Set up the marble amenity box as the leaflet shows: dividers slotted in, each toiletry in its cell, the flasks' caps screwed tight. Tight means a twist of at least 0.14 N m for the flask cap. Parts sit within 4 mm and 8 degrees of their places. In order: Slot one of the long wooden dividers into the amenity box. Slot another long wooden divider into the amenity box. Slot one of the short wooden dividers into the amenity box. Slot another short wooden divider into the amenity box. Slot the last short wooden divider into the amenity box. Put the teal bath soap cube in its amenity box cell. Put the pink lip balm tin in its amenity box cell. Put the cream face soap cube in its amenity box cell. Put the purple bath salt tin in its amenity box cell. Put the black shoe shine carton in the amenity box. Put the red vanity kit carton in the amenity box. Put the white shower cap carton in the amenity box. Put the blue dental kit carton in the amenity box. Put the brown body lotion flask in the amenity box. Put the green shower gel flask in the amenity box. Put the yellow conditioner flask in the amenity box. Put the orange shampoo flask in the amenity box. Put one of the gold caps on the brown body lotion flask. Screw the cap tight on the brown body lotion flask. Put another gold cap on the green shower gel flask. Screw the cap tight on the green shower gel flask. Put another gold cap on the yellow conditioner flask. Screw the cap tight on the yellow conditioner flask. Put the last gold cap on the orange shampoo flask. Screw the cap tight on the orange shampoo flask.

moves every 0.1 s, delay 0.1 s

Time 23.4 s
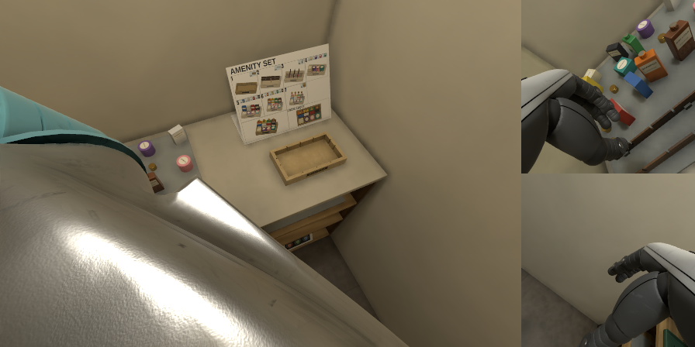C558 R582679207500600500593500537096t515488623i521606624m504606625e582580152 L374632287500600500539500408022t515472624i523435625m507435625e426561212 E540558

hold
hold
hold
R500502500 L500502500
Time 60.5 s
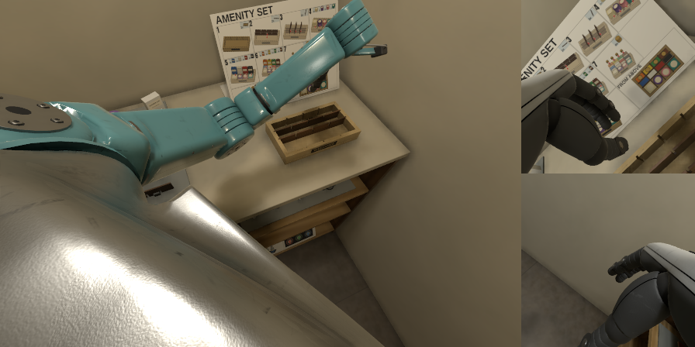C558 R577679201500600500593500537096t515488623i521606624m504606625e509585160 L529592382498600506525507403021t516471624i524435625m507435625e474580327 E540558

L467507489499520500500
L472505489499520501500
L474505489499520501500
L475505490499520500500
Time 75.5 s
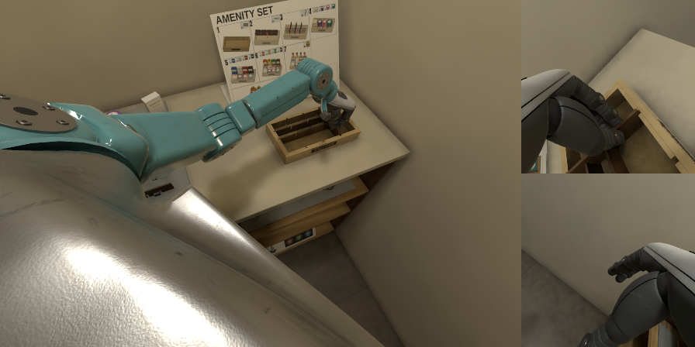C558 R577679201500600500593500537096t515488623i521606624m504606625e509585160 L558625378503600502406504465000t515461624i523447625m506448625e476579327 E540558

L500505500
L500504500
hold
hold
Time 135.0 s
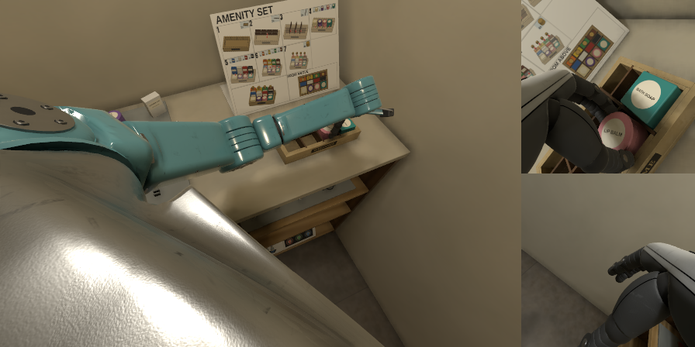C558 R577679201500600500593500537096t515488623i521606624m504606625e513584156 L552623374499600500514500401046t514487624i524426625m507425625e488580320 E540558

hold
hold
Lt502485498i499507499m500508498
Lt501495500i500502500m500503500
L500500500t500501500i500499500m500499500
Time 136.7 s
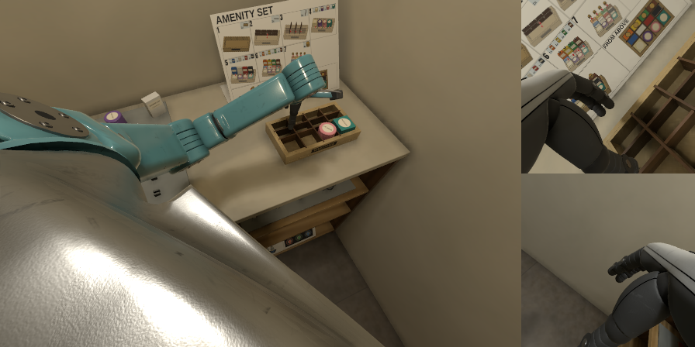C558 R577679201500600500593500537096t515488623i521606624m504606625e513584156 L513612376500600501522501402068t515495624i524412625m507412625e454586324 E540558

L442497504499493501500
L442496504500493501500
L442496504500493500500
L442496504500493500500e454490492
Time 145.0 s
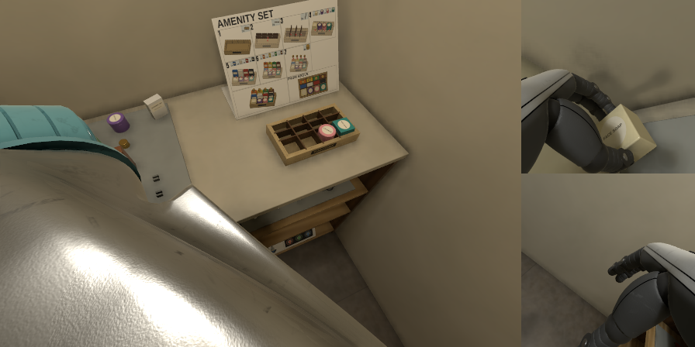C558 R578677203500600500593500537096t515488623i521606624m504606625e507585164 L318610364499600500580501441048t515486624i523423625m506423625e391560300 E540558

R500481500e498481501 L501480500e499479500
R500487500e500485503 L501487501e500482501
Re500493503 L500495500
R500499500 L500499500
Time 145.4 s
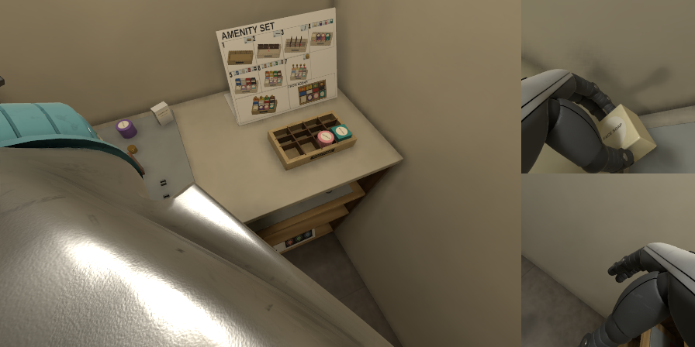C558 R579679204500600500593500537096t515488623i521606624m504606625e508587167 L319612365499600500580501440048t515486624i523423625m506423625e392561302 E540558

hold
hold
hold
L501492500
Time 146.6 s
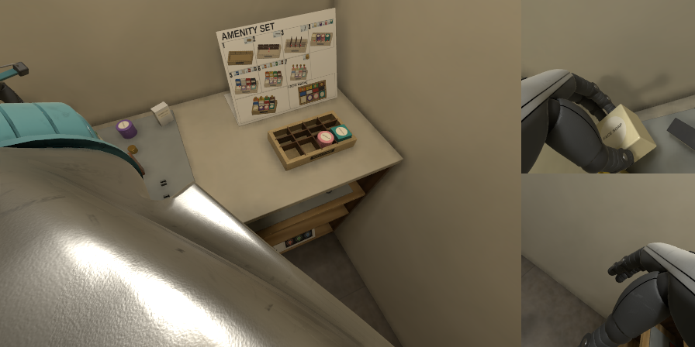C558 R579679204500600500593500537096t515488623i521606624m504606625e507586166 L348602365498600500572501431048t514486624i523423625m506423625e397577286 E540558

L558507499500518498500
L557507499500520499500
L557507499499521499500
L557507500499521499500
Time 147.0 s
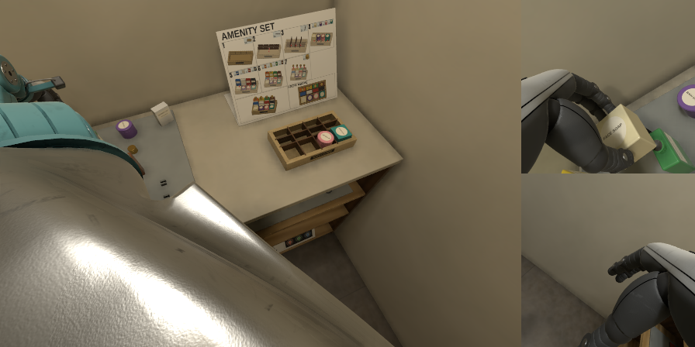C558 R579679204500600500593500537096t515488623i521606624m504606625e507586166 L371605364498600500551501414048t514486624i523423625m506423625e402584278 E540558

L556506500500520499500
L556506499500520499500
L557507499500521499500
L557507499500521499500
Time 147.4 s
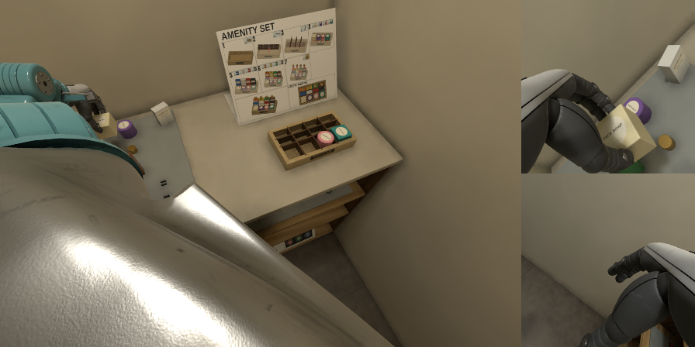C558 R579679204500600500593500537096t515488623i521606624m504606625e507586166 L395608364499600501525501403048t514486624i523423625m506423625e406588274 E540558

L556507500500520499500
L556506500500520499500
L556506499499520499500
L556506499499520499500
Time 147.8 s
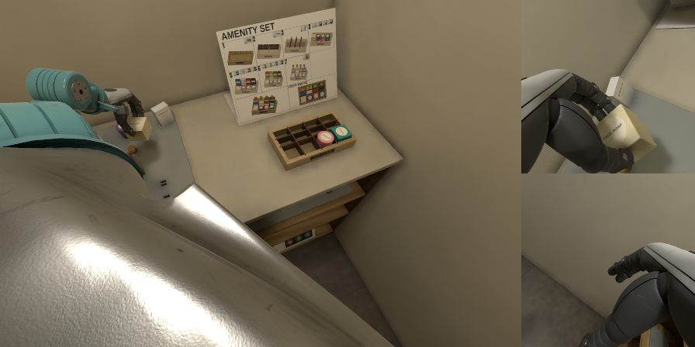C558 R579679204500600500593500537096t515488623i521606624m504606625e507586166 L418610364499600501496501400048t514486624i523423625m506423625e408589274 E540558

L556506499500520499500
L556506499500520499500
L556506499500520499500
L555506500500520499500
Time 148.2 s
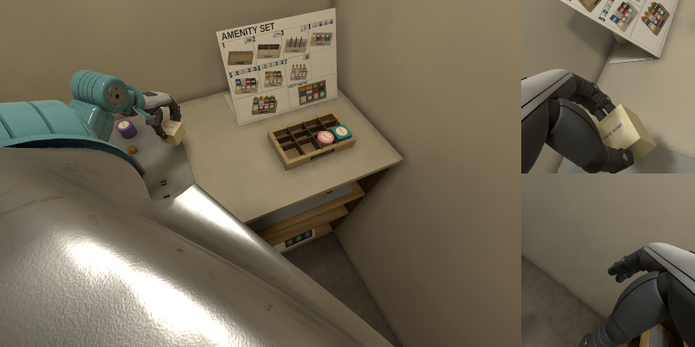C558 R579679204500600500593500537096t515488623i521606624m504606625e507586166 L441613364500600501468500405048t514486624i523423625m506423625e410591278 E540558

L555506499500520499500
L556505499500520499500
L556505499500520499500
L555506500500520500500
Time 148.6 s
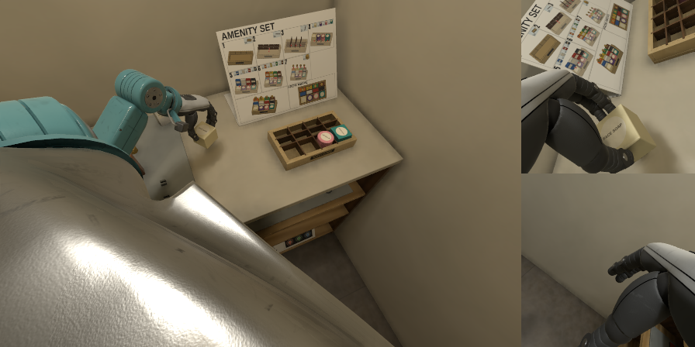C558 R579679204500600500593500537096t515488623i521606624m504606625e507586166 L465616363500600501442500418048t514486624i523423625m506423625e413592288 E540558

L555506499500520500500
L555506499500520499500
L556505499500519499500
L556506500500519499500
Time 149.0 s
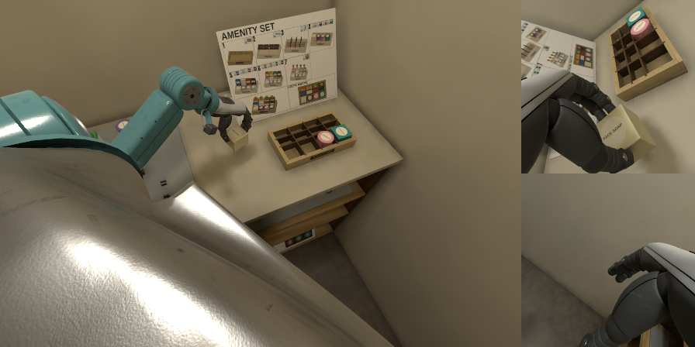C558 R579679204500600500593500537096t515488623i521606624m504606625e507586166 L488618363500600500421500438048t514486624i523423625m506423625e421592300 E540558

L556506500500518499500
L557506499500515499500
L557505499500512499500e543505518
L554506499500508499500
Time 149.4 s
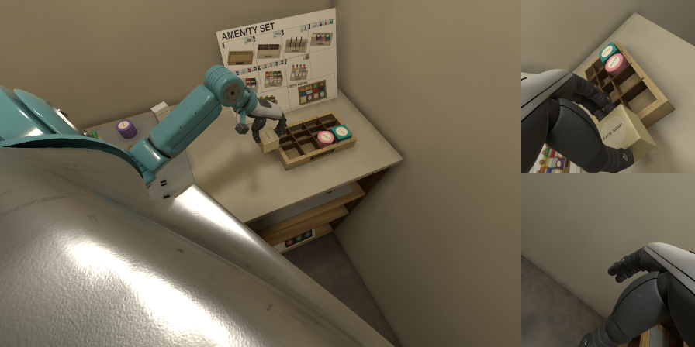C558 R579679204500600500593500537096t515488623i521606624m504606625e507586166 L511621363500600500410500457048t514486624i523423625m506423625e436593311 E540558

L548508499500504500500
L532510499500502500500
L517509500
L506506500
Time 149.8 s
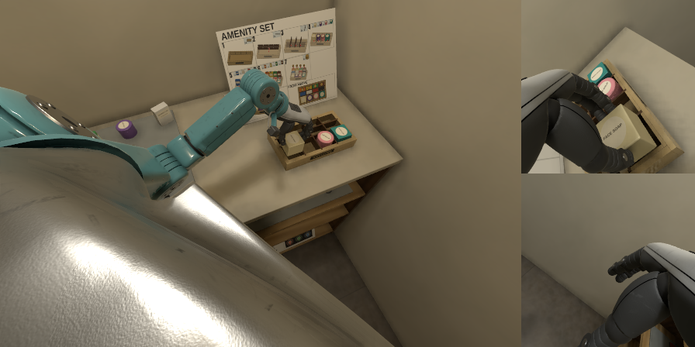C558 R579679204500600500593500537096t515488623i521606624m504606625e507586166 L526625363500600500408500461048t514486624i523423625m506423625e448594313 E540558

hold
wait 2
L500500500
L500502500501499500500
L500504501
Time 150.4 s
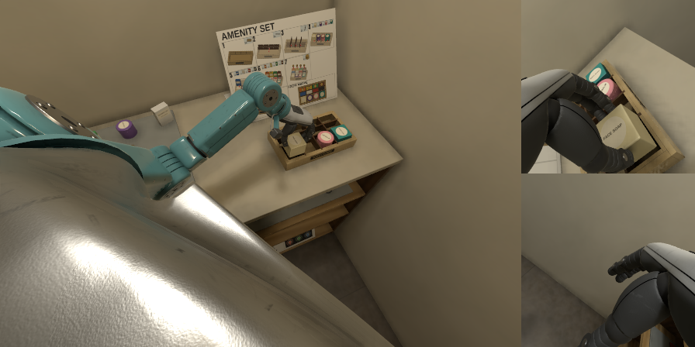C558 R579679204500600500593500537096t515488623i521606624m504606625e507586166 L526626363500600500408500461048t514486624i523423625m506423625e448595313 E540558

L500505501501499500500
L500506501501498500500
L500506501
L500506500
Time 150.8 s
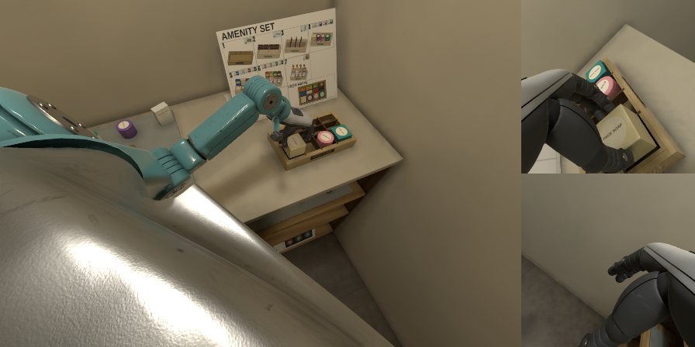C558 R579679204500600500593500537096t515488623i521606624m504606625e507586166 L526628363500600502409501459048t514486624i523423625m506423625e448595312 E540558

L500506500
L500506500
L500505500
L500505500
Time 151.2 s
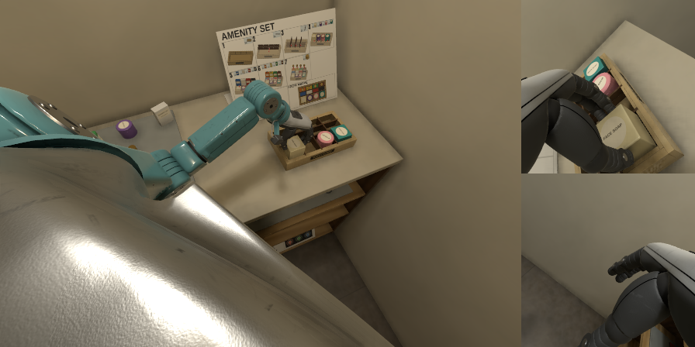C558 R579679204500600500593500537096t515488623i521606624m504606625e507586166 L526630364500600502409501459048t514486624i523423625m506423625e448596311 E540558

L500506500
L500506500
L500506500
L501505500
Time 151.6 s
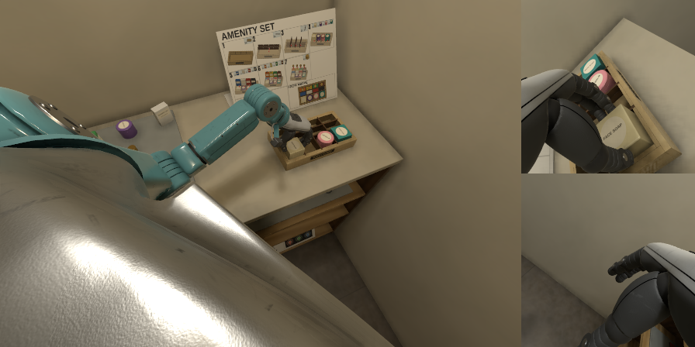C558 R579679204500600500593500537096t515488623i521606624m504606625e507586166 L526633364500600502409501459048t514486624i523423625m506423625e448596311 E540558

L500506499
L500506499
L500505500
L500504500
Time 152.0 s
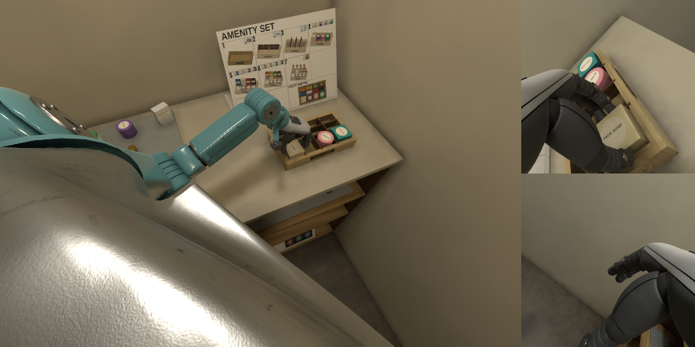C558 R579679204500600500593500537096t515488623i521606624m504606625e507586166 L526635363500600502409501459048t514486624i523423625m506423625e448596310 E540558

hold
L500500500
hold
hold
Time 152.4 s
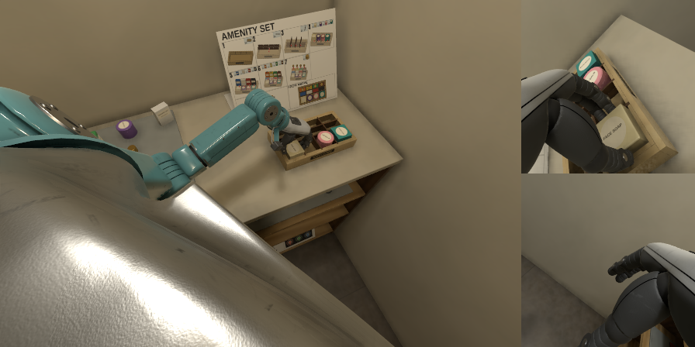C558 R579679204500600500593500537096t515488623i521606624m504606625e507586166 L526636363500600502409501459048t514486624i523423625m506423625e448596310 E540558

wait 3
Lt503481498
Lt501491499i500504499m500505499
L500499500t499500500i500499500m500500501
Lt500501500m500499500
L500497500t500501500i500498500m500498500
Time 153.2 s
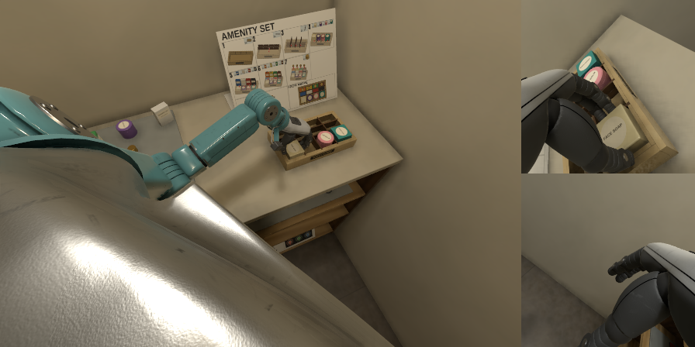C558 R579679204500600500593500537096t515488623i521606624m504606625e507586166 L526635363500600502409501459050t514488625i524422625m506422626e448596310 E540558

L500492500t500501500i500498500m500498499
L498486501t500503500i500497500m500497500
L491482502t500508500i500492501m500491500
L481480503i500491500m500491500
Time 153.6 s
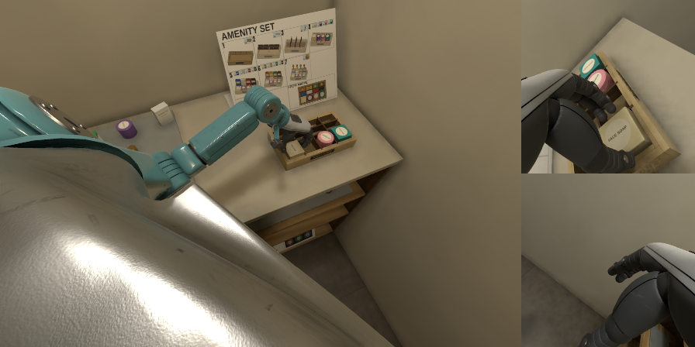C558 R579679204500600500593500537096t515488623i521606624m504606625e507586166 L526631364500600502409501459056t514490625i524419625m506419626e447595311 E540558

L465485506500498500500
L452492509499495500500t501501500
L445496510499492500500i500499500
L444497510500489500500
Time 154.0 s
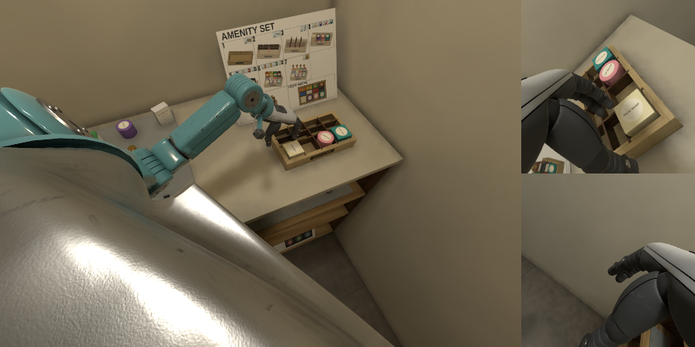C558 R579679204500600500593500537096t515488623i521606624m504606625e507586166 L510626366500600501411501455070t515496625i524411625m506411625e433593310 E540558

L445498510500487501500e467495483
L445499511500486501500e471495482
L445499511499486500500e472494482
L444498510499486500500e474493482
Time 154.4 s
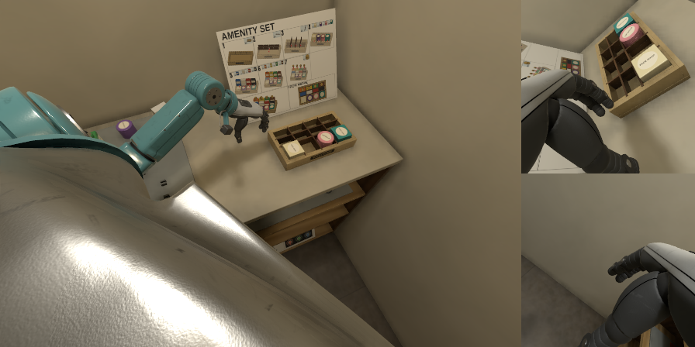C558 R579679204500600500593500537096t515488623i521606624m504606625e507586166 L487625371500600502421501439070t515496625i524411625m506411625e420591302 E540558

L444498510500486501500
L445498510500486501500
L445498510500485500500
L444498510500485500500
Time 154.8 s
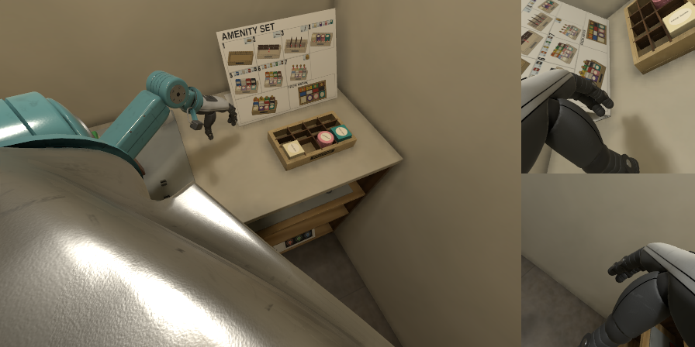C558 R579679204500600500593500537096t515488623i521606624m504606625e507586166 L463624375500600501435501424070t515496625i524411625m506411625e411588295 E540558

L444499510500486501500
L444498511500486501500
L445498511499486500500
L445498510499486500500
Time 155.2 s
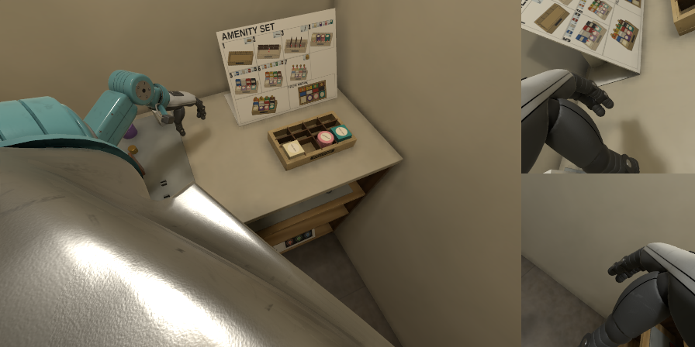C558 R579679204500600500593500537096t515488623i521606624m504606625e507586166 L440623379500600501452501412070t515496625i524411625m506411625e406585290 E540558

L445498510500486501500
L444498510500485501500
L444498510500485501500
L445498511500486501500
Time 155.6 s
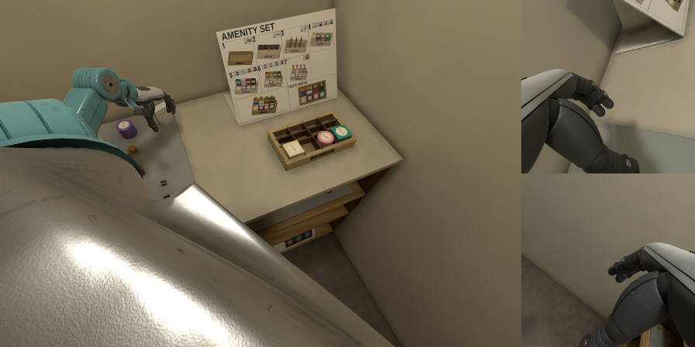C558 R579679204500600500593500537096t515488623i521606624m504606625e507586166 L417623383500600500471500404070t515496625i524411625m506411625e403582290 E540558

L445499511500488501500
L445500510500491500500
L448504509500494500500
L455509508
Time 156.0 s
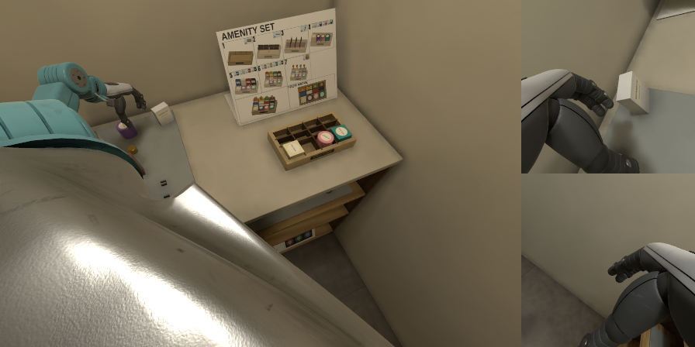C558 R579679204500600500593500537096t515488623i521606624m504606625e507586166 L394622387501600500487500401070t515496625i524411625m506411625e400578294 E540558

L470513506
L485513503
L495508501
L499503500
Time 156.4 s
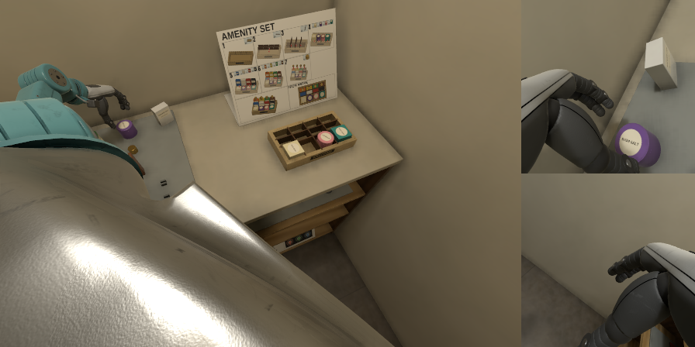C558 R579679204500600500593500537096t515488623i521606624m504606625e507586166 L383627389501600500488500401070t515496625i524411625m506411625e400576298 E540558

hold
hold
L500505499t500496500i500506500m500505500
L501511498500499500500
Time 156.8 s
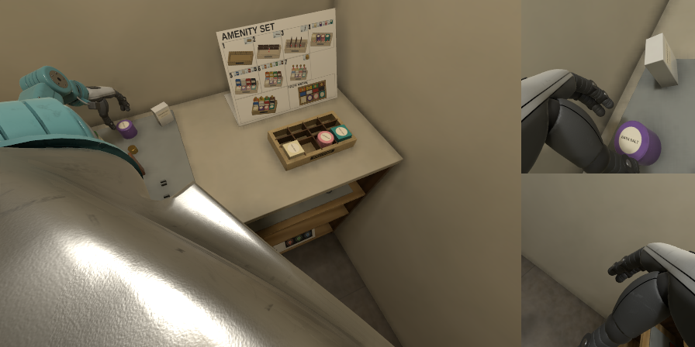C558 R579679204500600500593500537096t515488623i521606624m504606625e507586166 L383628389500600500488500401068t515495625i524412625m506412625e400576298 E540558

L501516498t500496500i500505500m500505500
L500518499t500496500i500505500m500505500
L500515500i500505500m500505500
L500511500500500501500t500496500i500505500m500505500
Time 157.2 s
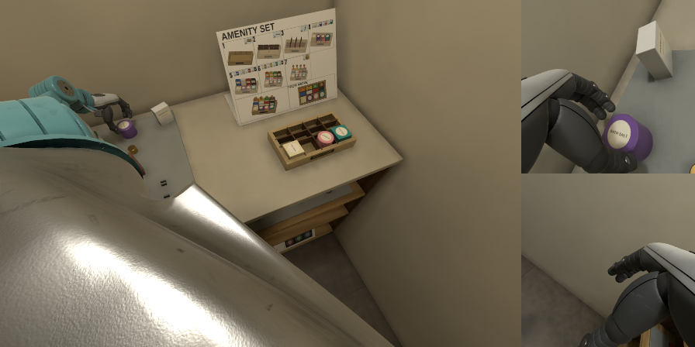C558 R579679204500600500593500537096t515488623i521606624m504606625e507586166 L383635388500600500489500401055t516490625i524420625m506419625e402578298 E540558

L500506500t500496500i500505500m500505500
Lt500496500i500505500m500505500
Lt500501500i500505500m500505500
Lt500496500i500501500m500502500
Lt500488499i500503500m500504499
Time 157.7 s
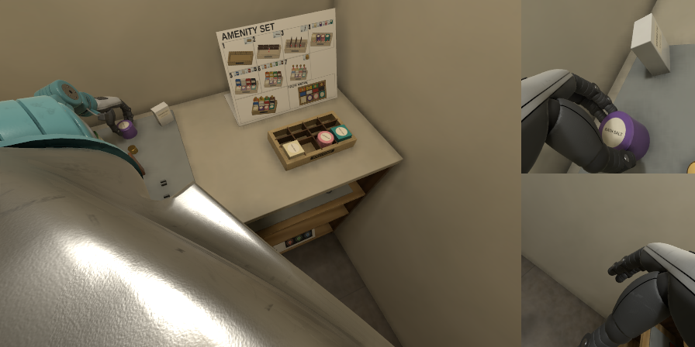C558 R579679204500600500593500537096t515488623i521606624m504606625e507586166 L383636388499600500489500401049t515488625i524425625m506424626e403579299 E540558

Lt501480497i499506499m500506498
Lt501480497i499508499m500507498
Lt501480497i499511498m500511497
hold
hold
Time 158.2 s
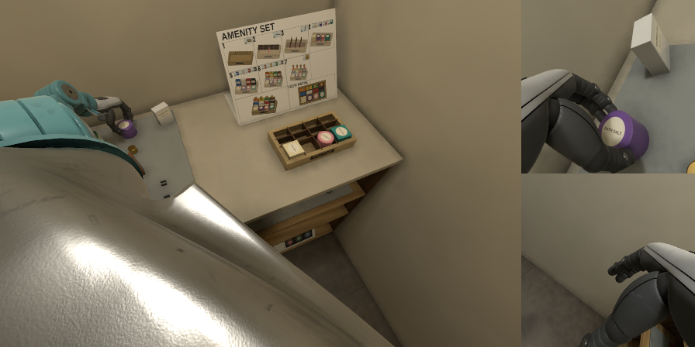C558 R579679204500600500593500537096t515488623i521606624m504606625e507586166 L383636388499600500489500401046t515486624i524425625m506424626e403579299 E540558

Lt502480497
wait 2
Lt501480496
hold
Lt500480496
hold
